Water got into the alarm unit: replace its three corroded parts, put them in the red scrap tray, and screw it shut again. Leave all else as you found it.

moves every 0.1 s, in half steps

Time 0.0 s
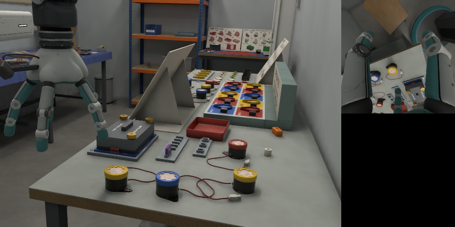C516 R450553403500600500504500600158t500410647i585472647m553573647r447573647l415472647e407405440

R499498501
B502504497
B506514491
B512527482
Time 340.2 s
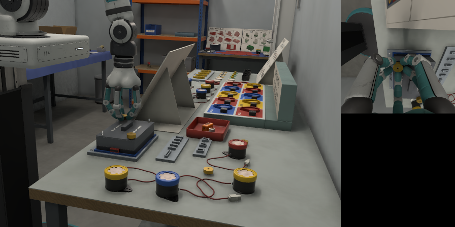C516 R466575503500600500547500412026t500478646i520494646m512517646r488517646l480492646e434416508

R498500499500392500500i502499501l499500501
R497500498500392500500t500499501r499501501l499500501
R497498498500392500500m501501501r499501501l499500501
R498498499500394500500
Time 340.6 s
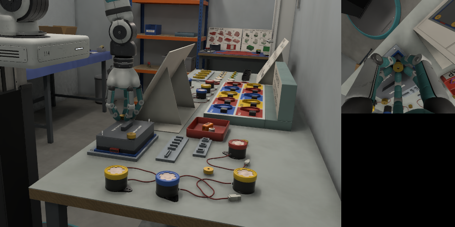C516 R466575502500600500596500471030t500477647i522493647m513518646r486518647l478492647e434416508

R498498499500394500500
R498498499500392500500
R497498501500392500500
R497500501500392500500
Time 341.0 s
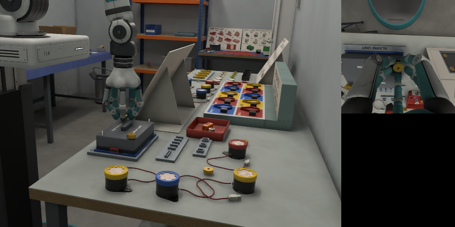C516 R466575503500600500588500548031t500477647i522493647m514519647r486519647l478492647e434416508

R498500499500392500500
R498498499500392500500
R498498499500392500500
R498498499500392500500
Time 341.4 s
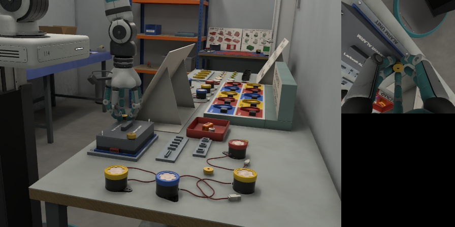C516 R466575503500600500527500596031t500477647i522493647m514519647r486519647l478492647e434416508

R498498499500394500500
R497498498500394500500t500501500i499500500m499499500r501499500l501501500
R496498499500392500500t500505500i496501500m497496500r503496500l505502500
R497500501500394500500t500505500i495502500m496495500
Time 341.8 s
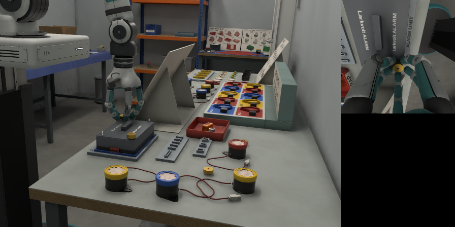C516 R466575503500600500451500587028t500478647i521493647m513518647r487518647l479493647e434416508

R498500499500430500500t500505500i495502500r503496500l505502500
R498498499500478500500t500503499i496501498m497496498r503497498l504502498
R498498499500534500500t500506496i492502495m495492494r506493495l509503494
R498500499500580500500t500507496i491502495m494490494r506492494l510503494
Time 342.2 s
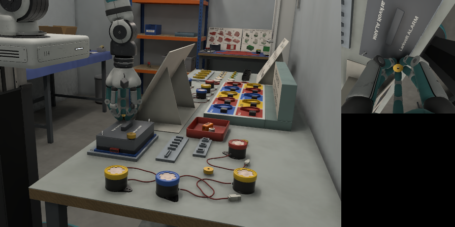C516 R466575503499600500434500575021t500481647i518494646m511515647r490515646l482495647e434416508

R498498499500602500500m495492494r504493495l509502495
R498496499498606499500t500508495i490504494m493490493r505491494l511502494
R497496498498606499500t500509495i488505493m492489493r506489494l513502493
R497498498501606498500t500510495i488506493m492489493r506489494l514502493
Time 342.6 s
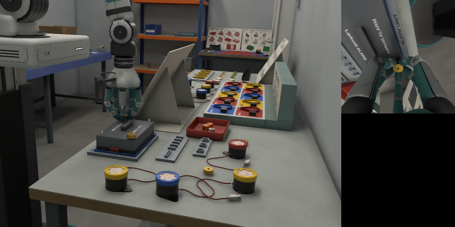C516 R466575503500600499504501600019t500482646i517493646m510514646r490514645l483495646e434416508

R498498499501606498500
R498498499500606500500
R497496501500606500500
R497496501500606500500
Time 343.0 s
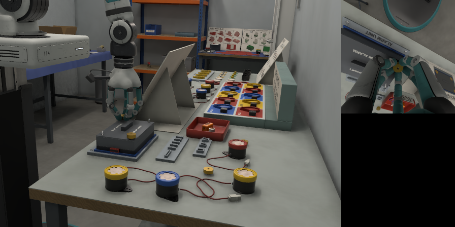C516 R466575503500600500573500568019t500482646i517494646m510514646r490514646l483495646e434416508

R497496498500606500500
R497498498501606498500
R498498499501608498500
R498496499500608500500r506489493l514501492
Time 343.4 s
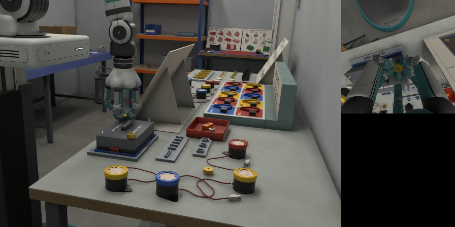C516 R466576503500600500600500496019t500482646i517494646m510514646r490514646l483495646e434416508

R497496501500606500500
R497496501500606500500
R496498499501606498500
R498498499501606498500
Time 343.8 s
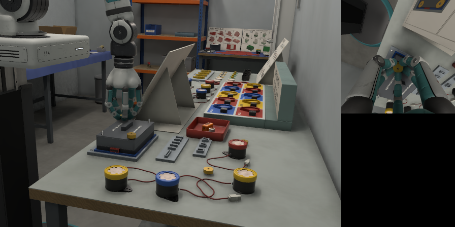C516 R466576503500600500568500427019t500482646i517494646m510515646r490514646l483495646e434416508

R498496499500606500500
R498496499500604500500t500508495i490504494m495490494r505491494l512501494
R497496501500574500500t500504498i496502498m498496498r502496498l505501498
R497496501500536500500t500499500i501500500m500501500r500500501l499500500
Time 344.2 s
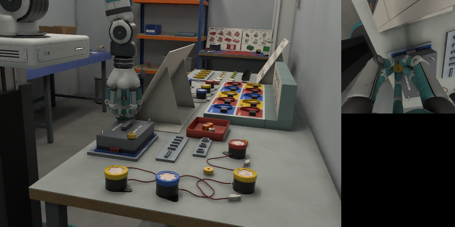C516 R466575503500600500506500400020t500482646i517494646m510515646r490514646l483495646e434416508

Rr499500500
R498498499t500499500m500500499r499500500
Rt500499500i501500500m500500499r499500499l500499500
Rt500498500i502499500m501501500r499501499l499499500
Rt500498500i503499500m502502500r499502499l498499499
R498498499500496500500i501500500l498499499
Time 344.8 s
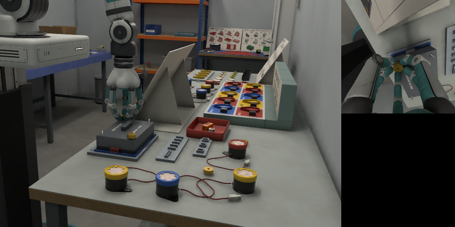C516 R466575503499600500502500400026t500479646i520493646m511517646r488516646l480494646e434416508

R497498498500462500500t500499500
R497498498500420500500t500499500i501500500r499501501l499499501
R497498501500396500500t500499500m501501500r499501501l499499501
R497498501501392498500t500499500m501501501r499501501
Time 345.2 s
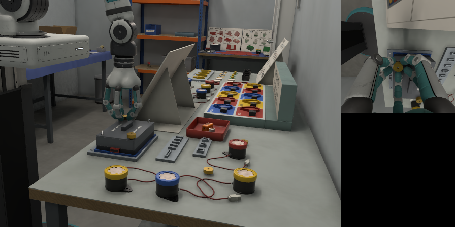C516 R466575503499600500548500412029t500477646i521493646m513518646r487518646l478493646e434416508

R498498499501392498500
R499500497500392500500r500501500
R498500499500392500500i501500501
R498498499500392500500
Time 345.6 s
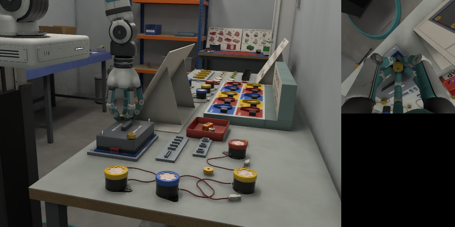C516 R466575503500600500596500473031t500477646i522493646m514519647r487519646l478493646e434416508

R497498498500392500500
R498498499500392500500
R498498499500392500500
R498498499500392500500
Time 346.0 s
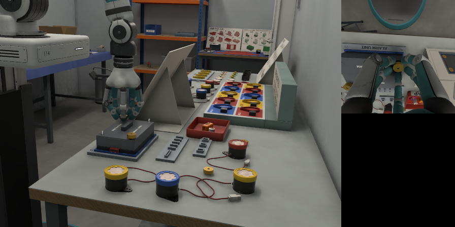C516 R466575503500600500587500550031t500477646i523493647m514519647r487519646l478493646e434416508

R498500499500394500500
R498500499500394500500
R498498499500392500500
R496498499500392500500
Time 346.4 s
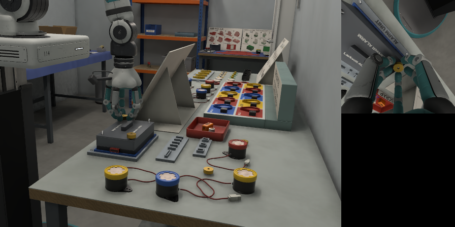C516 R467575503500600500526500597031t500477646i523493647m514519647r487519646l478493646e434416508

R496498499500392500500
R498498499500392500500t500501500i498500500m499498500r500499500l501501500
R498498499500392500500t500504500i494501500m497495500r502496500l504502500
R498500499500398500500t500504500
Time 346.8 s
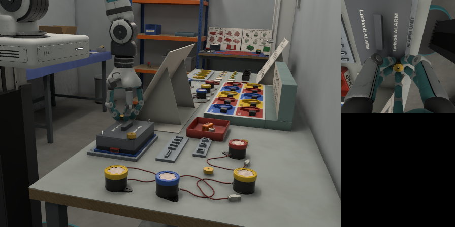C516 R467575503499600500449500586028t500478646i521493647m513518647r487518646l479493647e434416508

R497500498500436500500t500505500i495502499m497496499r503496500l505501500
R498498499501484498500t500502499i496502498m498497498r502498499l503501499
R498498499501538498500t500505497i491503495m495492495r505494495l508503495
R498498499500582500500t500508495i486504492m492488492r508490492l512504492
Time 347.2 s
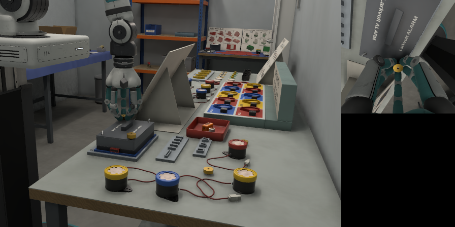C516 R466575503500600500436500577022t500481646i517494647m511515647r489515646l482495646e434416508

R498498499500602500500r507490493l512504493
R498498499500606500500t500509496i486505492m490489492r507489494l513503493
R497496498500606500500
R498496499500606500500
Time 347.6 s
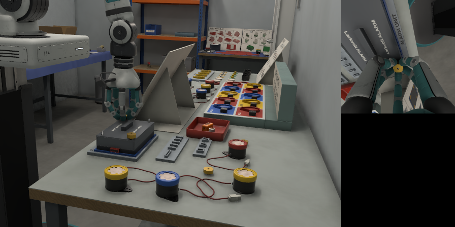C516 R466575503500600500506500600020t500482646i516494646m511514646r489515646l483495645e434416508

R498496499498606499500t500508495r507489493l513502493
R498498499500606500500
R498498499501606498500
R497498498500606500500
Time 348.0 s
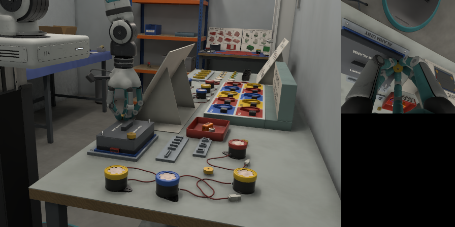C516 R467576503500600500575500567020t500482645i516494646m511514646r489514645l483495646e434416508

R496496499500606500500
R498496499500608500500
R498496499500608500500
R498498499500606500500
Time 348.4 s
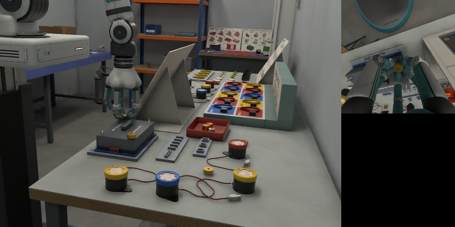C516 R466575503499600500600500494020t500482645i516494646m511514646r489514645l483495646e434416508

R498498499500606500500
R497496498500606500500
R496496499499606497500
R496498499499606497500m490490493r508491493
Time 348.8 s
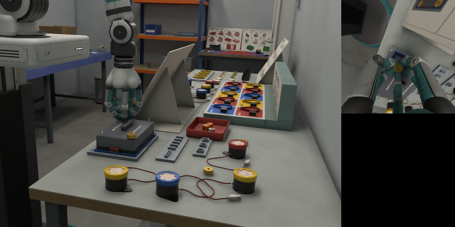C516 R466575503500600500567500426020t500482645i516494646m511514646r489514645l483495646e434416508

R498498499500606500500
R498496499500602500500t500507497i489504494m492492495r507492495l511502495
R498496499500570500500t500503499i496501498m497497498r502497498l504501498
R497496498500532500500t500499500i501500500m500500499r499500500l499500500
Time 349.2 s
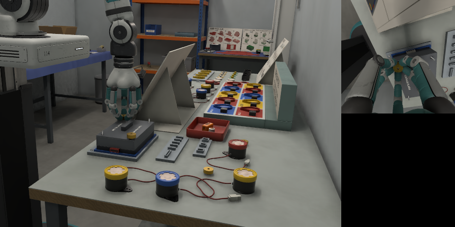C516 R466575503500600500506500400021t500482646i517494646m511514646r489515646l483495646e434416508

R497498498500510500500m500500499
Rm500501500r499500500
Rt500500499i500500499m500501500r500501500l500500499
Rt500499500i501500500m501502500r499502500l499499500
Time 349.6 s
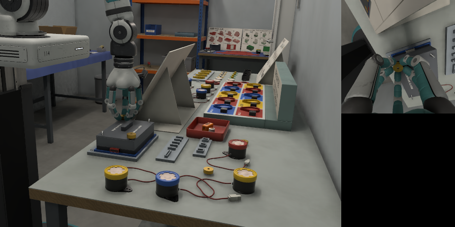C516 R466575503500600500501500400024t500480646i519494646m512516646r488516646l481494646e434416508

R498498499501496498500t500498500i502500500l498499500
R498498499501464498500i501500500r499501500l499499500
R498498499501426498500i502499500m501501500l499500500
R498498499501404498500i502499500m501502500r499501500l499500500
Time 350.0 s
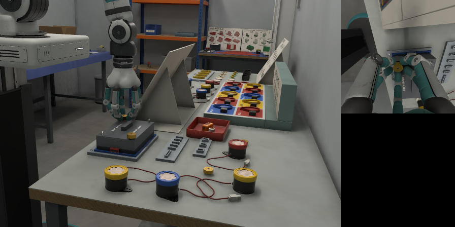C516 R466575503501600500536500407027t500478646i520493646m513517646r487517646l480493646e434416508

R498498499500396500500r499502500l498499500
R497498501500392500500t500499501r500502501l498499501
R497500501500392500500r500501501
R497500498498392499500i501500500
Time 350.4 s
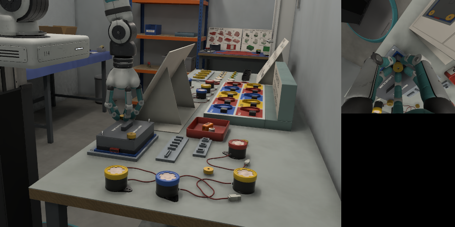C516 R466575503500600500592500460030t500477647i522493646m513519646r486519647l478493647e434416508

R498498499498392499500
R498498499500392500500
R498498499500392500500
R498500499500392500500
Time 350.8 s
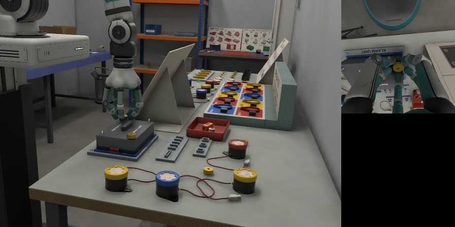C516 R466575503500600500593500537030t500477647i522493646m514519646r486519647l477493647e434416508

R498500499498392499500
R498498499498392499500
R497498498500392500500
R497498498500392500500
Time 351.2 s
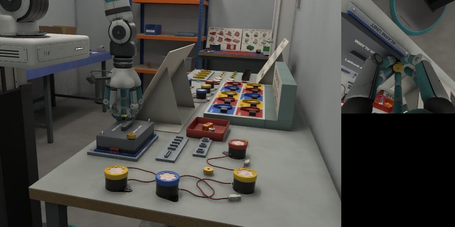C516 R466575503500600500539500592030t500477647i522493646m514519646r486519647l477493647e434416508

R498500499500392500500
R497500501498392499500
R498498499498392499500t500501500r501499500l501500500
R498498499500392500500t500504500i496501500m498497500r503496500l504502500
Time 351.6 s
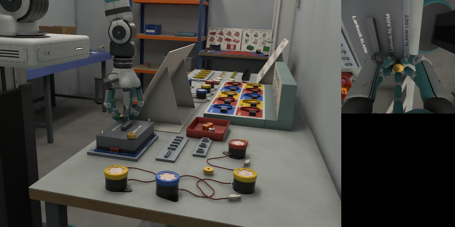C516 R466575503500600500461500592029t500478647i522493646m513519646r487518647l478493647e434416508

R498498499500394500500t500505500r503496500l505502500
R497500498500426500500t500505500i495502500m498497501r503496500l505502500
R497498498501474498500i496501500m498497501
R498498499501530498500t500503498i495501498m498496498r504495497l505502497
